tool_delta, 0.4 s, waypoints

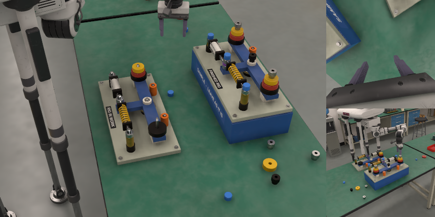R 32 914 1424, 0 100 0, -100 0 5, 73. Base. Camera 1837, 0 67 74, 100 1 0

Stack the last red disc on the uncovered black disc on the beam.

R347481525500499511500 B500500500
